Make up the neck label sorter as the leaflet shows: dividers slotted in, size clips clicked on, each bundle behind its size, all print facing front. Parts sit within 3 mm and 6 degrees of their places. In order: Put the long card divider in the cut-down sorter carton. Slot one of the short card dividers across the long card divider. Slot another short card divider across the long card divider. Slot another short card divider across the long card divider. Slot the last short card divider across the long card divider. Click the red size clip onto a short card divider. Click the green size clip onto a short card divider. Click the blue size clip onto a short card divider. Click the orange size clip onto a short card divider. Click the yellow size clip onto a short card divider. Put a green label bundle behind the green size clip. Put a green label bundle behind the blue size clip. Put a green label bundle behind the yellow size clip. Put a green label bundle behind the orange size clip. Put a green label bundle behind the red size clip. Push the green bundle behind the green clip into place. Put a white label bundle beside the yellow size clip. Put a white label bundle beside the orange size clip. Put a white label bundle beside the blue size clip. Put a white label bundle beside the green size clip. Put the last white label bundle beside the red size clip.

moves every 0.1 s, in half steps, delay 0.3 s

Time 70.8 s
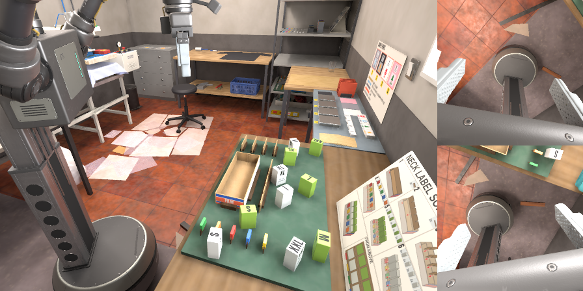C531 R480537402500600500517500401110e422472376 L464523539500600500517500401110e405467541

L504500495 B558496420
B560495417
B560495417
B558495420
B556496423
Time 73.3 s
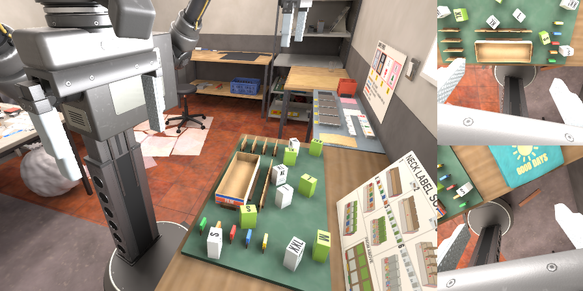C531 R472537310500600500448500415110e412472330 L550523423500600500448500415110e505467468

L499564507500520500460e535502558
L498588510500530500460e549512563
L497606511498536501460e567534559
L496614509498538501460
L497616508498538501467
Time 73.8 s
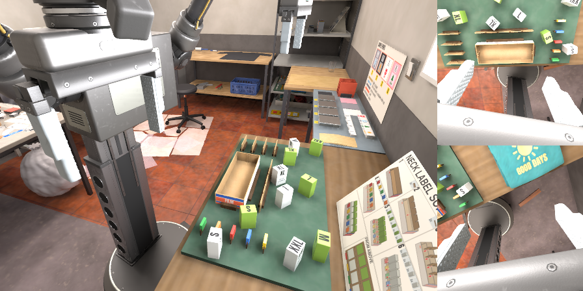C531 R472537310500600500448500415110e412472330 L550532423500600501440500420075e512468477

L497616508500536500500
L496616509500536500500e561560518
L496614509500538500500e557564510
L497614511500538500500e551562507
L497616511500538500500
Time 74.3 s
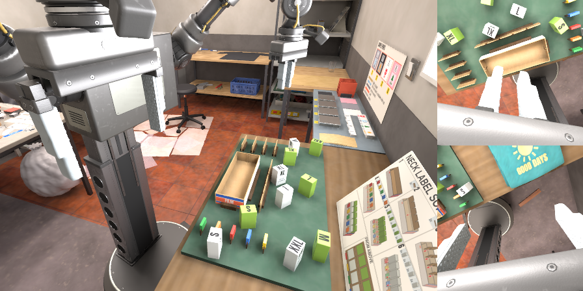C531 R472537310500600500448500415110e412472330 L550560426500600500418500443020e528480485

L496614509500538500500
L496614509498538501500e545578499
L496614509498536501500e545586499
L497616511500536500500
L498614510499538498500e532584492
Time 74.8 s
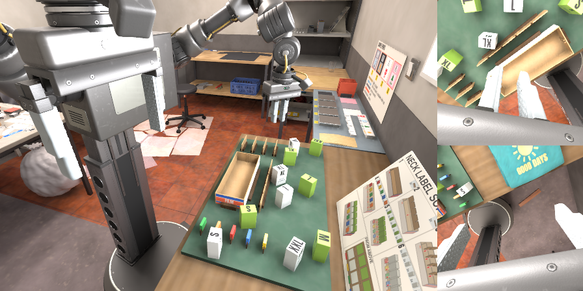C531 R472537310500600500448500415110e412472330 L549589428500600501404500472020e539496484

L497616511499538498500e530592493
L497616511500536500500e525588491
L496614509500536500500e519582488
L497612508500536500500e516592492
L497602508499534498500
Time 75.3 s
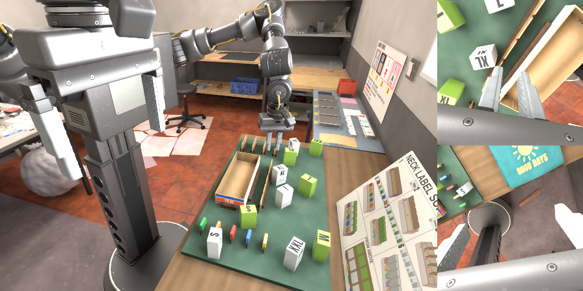C531 R472537310500600500448500415110e412472330 L548618430500600500400500504020e548518482

L497580508499526498500
L498552505497518499500
L499524503
L498508501500502500500
hold
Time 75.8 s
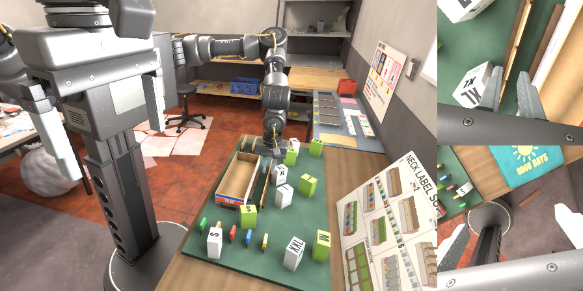C531 R472537310500600500448500415110e412471330 L547642432500600501405500531020e550535481

hold
hold
L500510500
L501524502e505526506
L501538502e503544505
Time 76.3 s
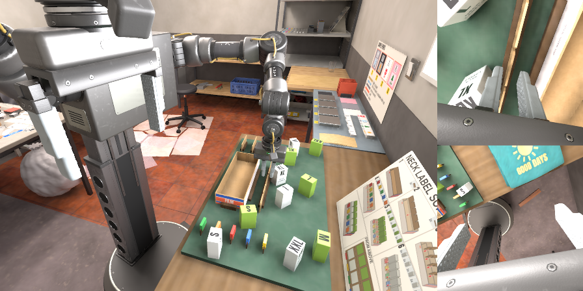C531 R472537310500600500448500415110e412472330 L547644432500600500406500533020e550536480

Re500500500 L503542501
L500530500
L502510499
hold
hold
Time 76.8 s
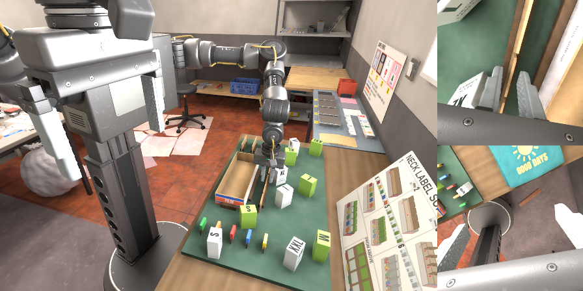C531 R472537310500600500448500415110e412471331 L548651432500600500406500533020e550543480

hold
hold
L500500500500500500480
hold
hold
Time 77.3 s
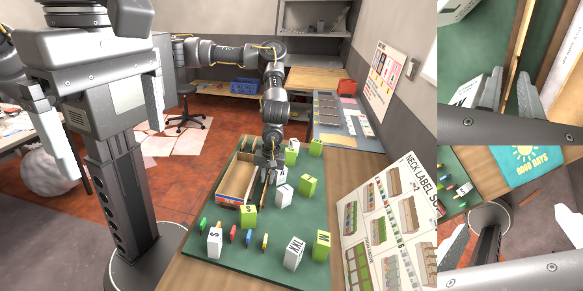C531 R472537310500600500448500415110e412471330 L547652433500600500406500533020e550544480

hold
hold
hold
L500498500
L500488500
L500472500
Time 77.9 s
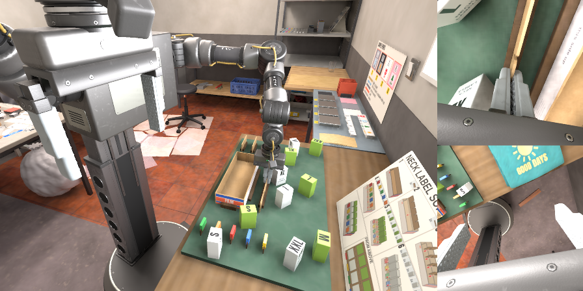C531 R472537310500600500448500415110e412471330 L547652432500600500406500533002e550544480

L500446500
L498426501
L495426503499500498500
L487442505498500496500
L465466511496500488500
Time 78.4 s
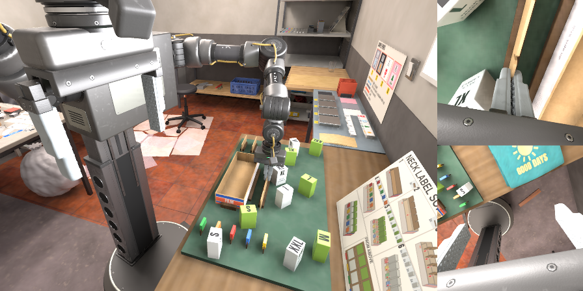C531 R472537310500600500448500415110e412471330 L547645432500600500405500533002e550537482

L440486520496500480500
L413498532493500470500
L397498536493500465500e485500433
L401500534492500468500e472502395
L417502528495500473500
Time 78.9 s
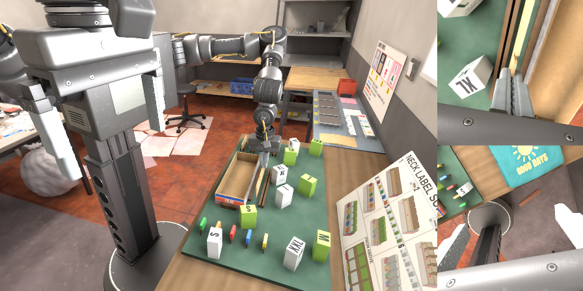C531 R472537310500600500448500415110e412471330 L539635435510599497406511532002e550532484

L448506518495500482500
L475510509
L493512504501498497500
L497512504
L499508503
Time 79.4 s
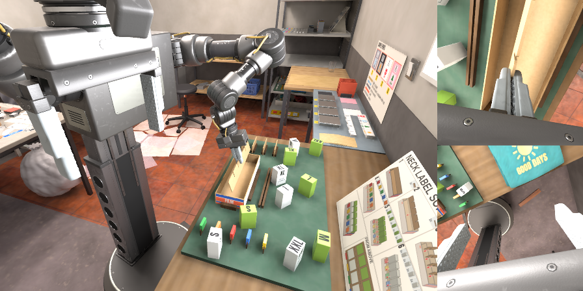C531 R471537309500600500447500415110e412471330 L520635442533594491411534531002e544534462

L500506500
hold
hold
hold
hold
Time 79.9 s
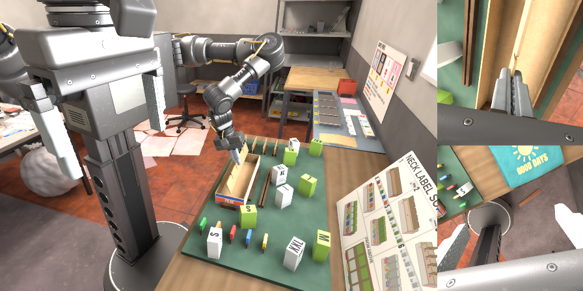C531 R472537310500600500448500415110e412471330 L519637442533594492411534531002e543536460

L499508503
L498514501499500498500
L497514499
L499508494497502499500
L500506496496502502500
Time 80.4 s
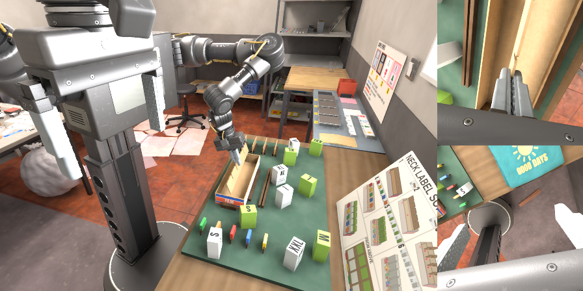C531 R472537310500600500448500415110e412471330 L519638443533594492411534531002e543538460

L500508500495502503500
L498508505
L498508505
L497506504
L500504500503500505500
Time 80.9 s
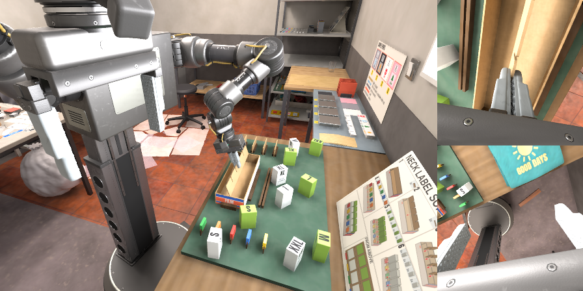C531 R472537310500600500448500415110e412471330 L519641442533594489411534531002e544540462

L502504499506500515500
L506502499509500527500
L509500500511500533500
L508500498511500535500
L507502496510500531500
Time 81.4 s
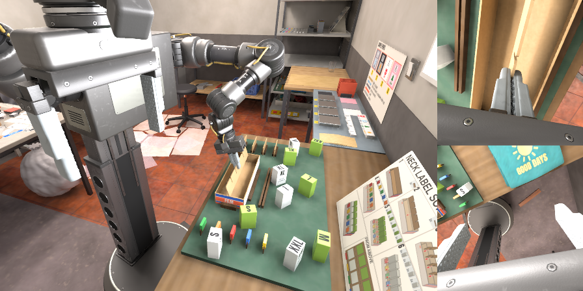C531 R471537309500600500448500415110e412471330 L519642442527596492409528532002e547540471

L507506496507500526500
L504504498503500514500
L502502499501500506500
hold
hold
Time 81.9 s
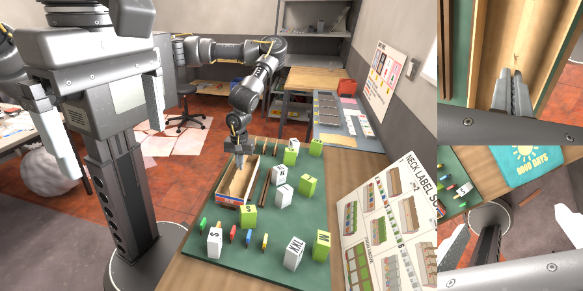C531 R472537310500600500448500415110e412471330 L521643442501600500406501533002e551540483

hold
L500512500
L498526501502500499500
L498534501
L498532501
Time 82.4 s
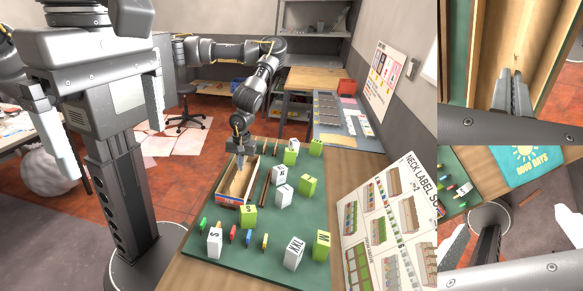C531 R472537310500600500448500415110e412471330 L521643442500600500406500533002e551541483

L500526500
L500520500
L500510500
hold
hold
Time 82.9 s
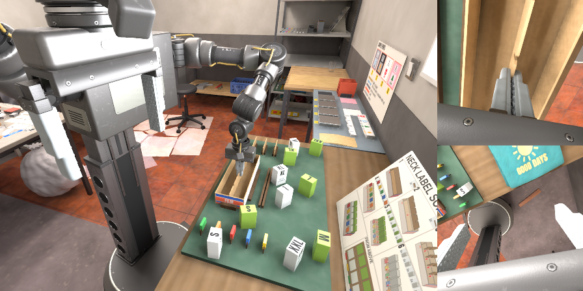C531 R472537310500600500448500415110e412471330 L521651442500600501406500533002e550547482

hold
L500502500500500500518
hold
hold
hold
L500498500
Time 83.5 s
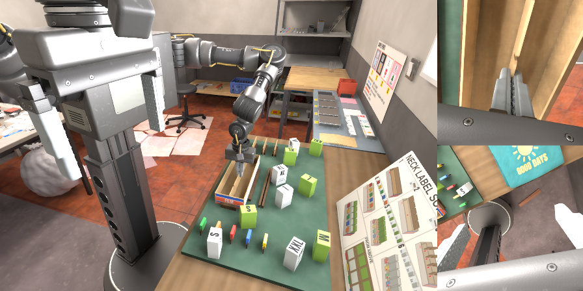C531 R472537310500600500448500415110e412471330 L521651442501600500406500533013e550547482

L500486500e500482496
L500470500
L500454500
L500448504500504500500
L501462515500520500500
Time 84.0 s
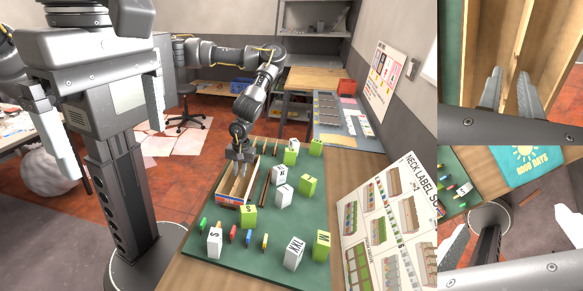C531 R472537310500600500448500415110e412472331 L521649442501600500406501533020e550544482

L504480529500538500500
L505496549500566500500
L510500562500588500500e507488557
L511500573500602500500e506496571
L511500576500606500500e505514588
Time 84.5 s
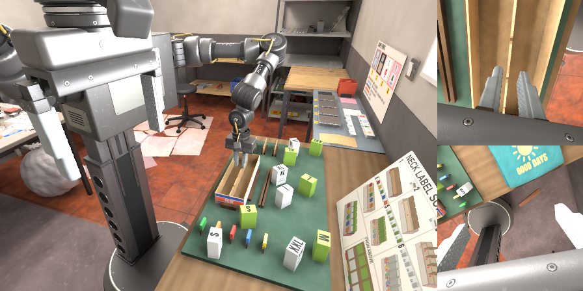C531 R472537310500600500448500415110e412472331 L522641447501600500416501555020e551538488

L510502579501606502500e501520597
L511498578500606500500e497510597
L511500578500608500500e491506595
Re499500498 L511500576500608500500e485520601
L511502576502608499500
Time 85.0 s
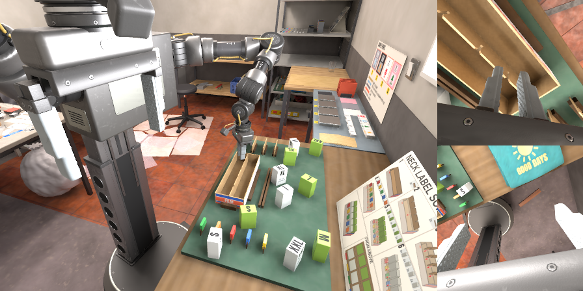C531 R472537310500600500448500415110e412472330 L524641465500600499489501599020e552539509

L511502576502606499500
L511506576500608500500
L513506577500608500500
L512506575500606500500
L511506576500604500500
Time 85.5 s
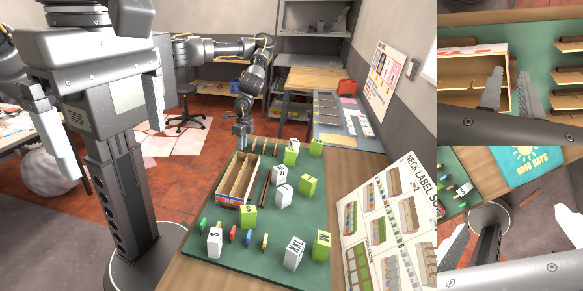C531 R472537310500600500448500415110e412472330 L527642484500600500572500569020e547542533

L510506574500602500500
L510506567500596500500
L507504548502572499500
L503504532502548499500
L501502515500524500500
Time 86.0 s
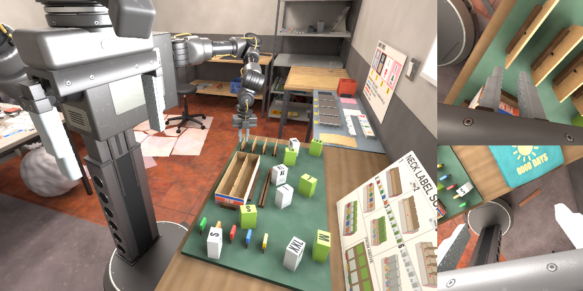C531 R472537310500600500448500415110e412472330 L530643502500600500599500488020e535544555

hold
hold
hold
L502512499
L502524499
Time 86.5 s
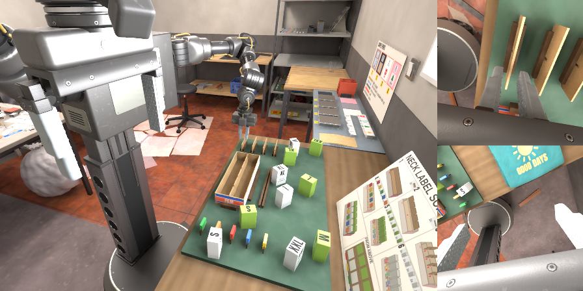C531 R472537310500600500448500415110e412472330 L530644506500600500594500467020e532545560

L500538500
L498542501
L498530501501500497500
L500512500
hold
hold
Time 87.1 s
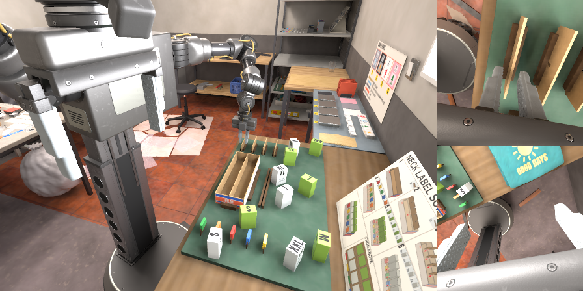C531 R472537310500600500448500415110e412472330 L530651506500600500594500467020e534548557

hold
L500500500498500501480
hold
L500500500500500500500
hold
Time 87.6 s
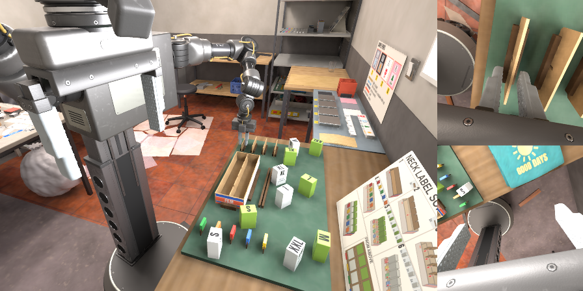C531 R472537310500600500448500415110e412472330 L530652506501600500594500467020e534548557

L500498500
L500488500
L500472500
L500444500
L498424496500498500500
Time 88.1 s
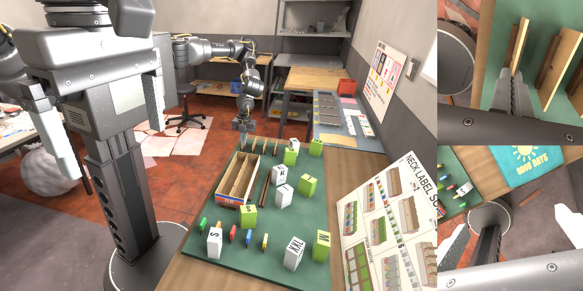C531 R472537310500600500448500415110e412472330 L530651507500600500594500467002e534548558

L498422483500490500500
L494438463501480502500
L490464429503464501500
Re500500500 L487484398503450501500e574480379
L483496378501438502500e578484348
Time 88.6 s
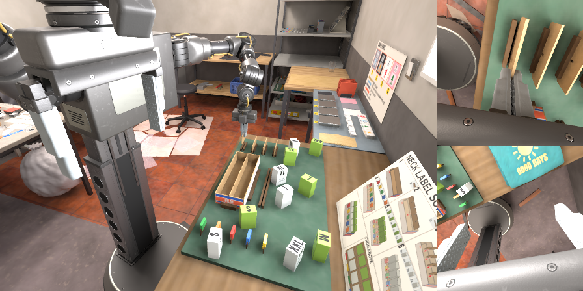C531 R471537310500600500448500415110e412472330 L530637505501600499596499471002e533542559

L483498373500434500500
L479500371500432500500
L478500372500434500500
L479500371498432501500
L479502371498432501500e509496358
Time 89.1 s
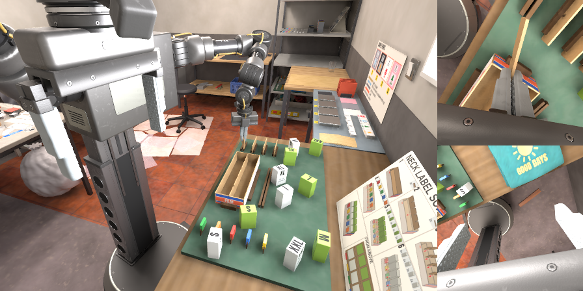C531 R472537310500600500448500415110e412472330 L527633478500600501598500517002e550539523

L481506370500432500500
L481508370499432498500
L479510371499432498500
L481508379499436498500
L484508397498446501500
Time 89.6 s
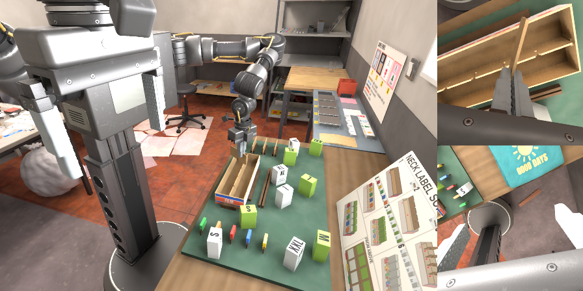C531 R472537310500600500448500415110e412471330 L522634446499600501573500568002e551540488

L489508422498458501500
L495508455498476501500
L499504480499490498500
L500500496
L500500500
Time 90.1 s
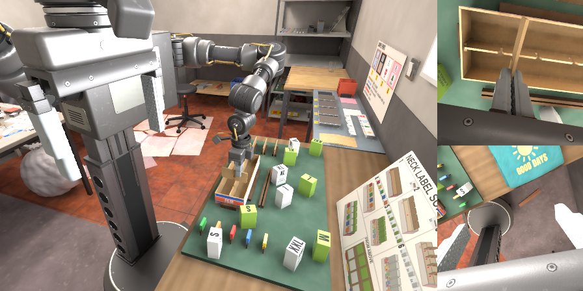C531 R472537310500600500448500415110e412471330 L518637421499600501535500594002e546544467

L500500500500500500500
hold
hold
L499506503
L499516503
L499528503
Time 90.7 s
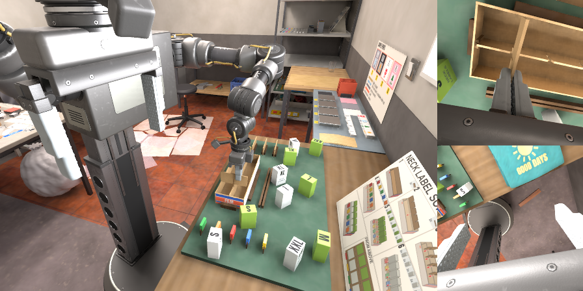C531 R472537310500600500448500415110e412471330 L518637419499600500533500594002e546544467

L501538502
L501546502
L499548503e497532499
L498544501e497528499
L500534500e497522499
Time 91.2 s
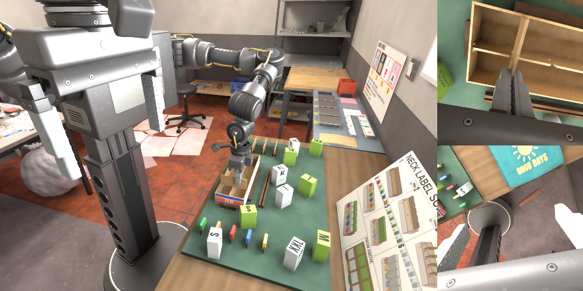C531 R472537310500600500448500415110e412471330 L518643420499600501533500594002e546549467

L500520500e498514501
Le500502500
hold
hold
hold
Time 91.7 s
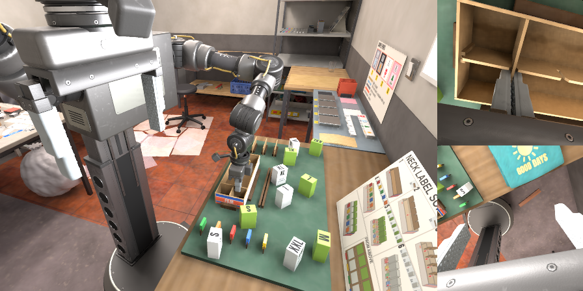C531 R472537310500600500448500415110e412471330 L518651420500600500533500594002e545554466

hold
L500504500498498501518
hold
hold
hold
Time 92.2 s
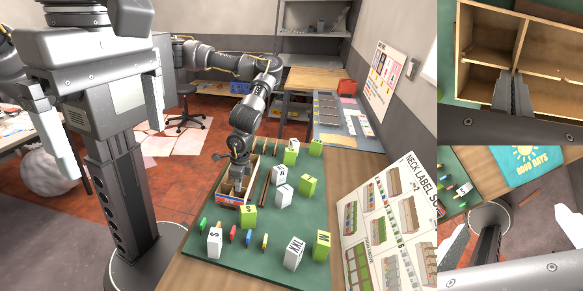C531 R472537310500600500448500415110e412472330 L518651420500600500533500594002e545553466

L500492500
L498480501
L500466500
L501450502500502500500
L503448510500506500500
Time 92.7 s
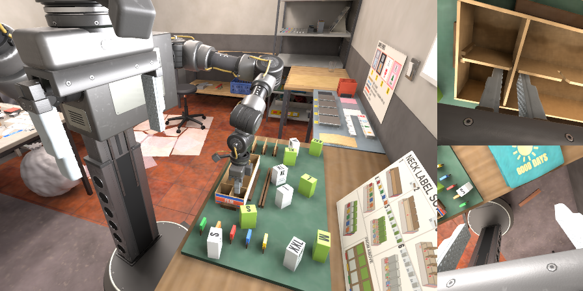C531 R472537310500600500448500415110e412472330 L518650420499600500532501595020e545553467

L509460529502516499500
L516480557502530499500
L527494590501548502500
L535500613501560502500
L539500626500568500500e523480621
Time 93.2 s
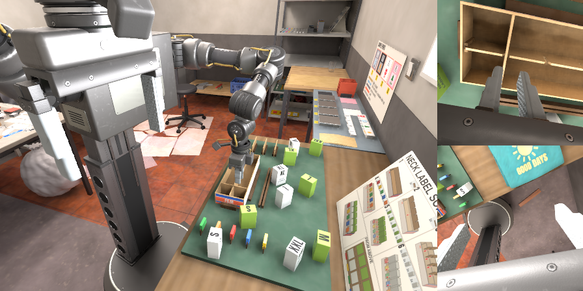C531 R472537310500600500448500415110e412472330 L519640425500600500542500591020e548545472

L537500625500568500500
L538500627500570500500
L537500625500570500500
L538504627500570500500
L538508627500570500500
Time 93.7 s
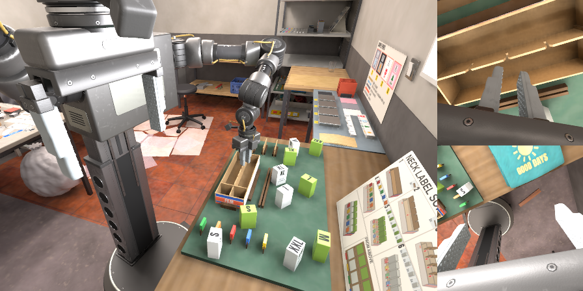C531 R472537310500600500448500415110e413472331 L528640454500600500583500555020e552542502

L539510626500570500500e464496639
L537510623500568500500
L535510617500564500500
L529510602500556500500
L524508576502544499500
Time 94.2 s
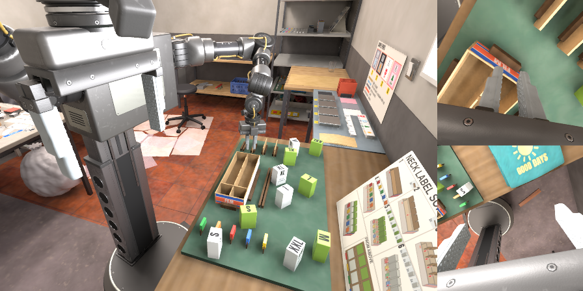C531 R472537310500600500448500415110e413472331 L538642485500600500600500499020e545542537

L514504544502528499500e473510543
L508502519
hold
hold
L498500501
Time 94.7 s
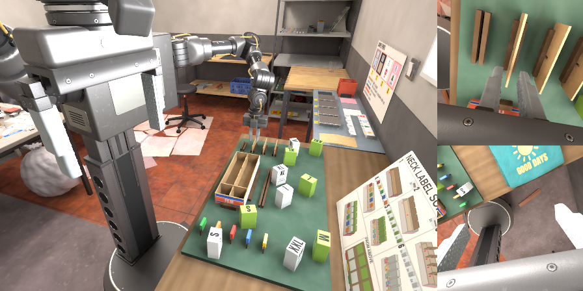C531 R472537310500600500448500415110e412472330 L543643502500600500594500467020e536544554

hold
L499508503
L500520500
L500534500
L502544499
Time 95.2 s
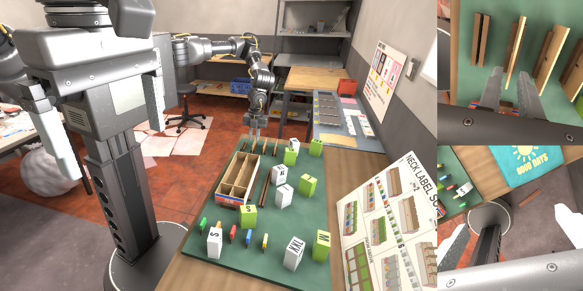C531 R472537310500600500448500415110e412472330 L543644502500600500594500467020e536544554

L500536500
L500518500499500498500
hold
hold
hold
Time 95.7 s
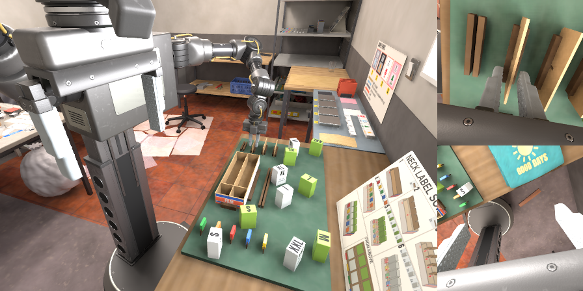C531 R472537310500600500448500415110e412472330 L543652502500600500595500467020e537548552

L500500500500500500480
hold
L500500500
hold
hold
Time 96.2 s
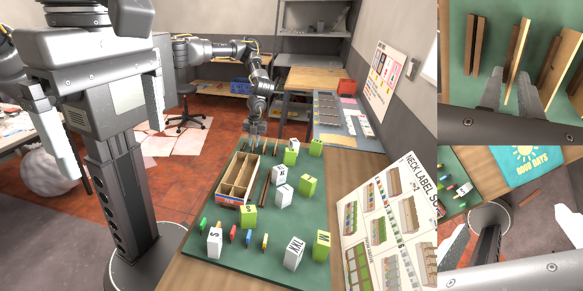C531 R472537310500600500448500415110e412472330 L543652502500600500595500467020e537548552

hold
L499496498
L499484498
L500468500
L500440500
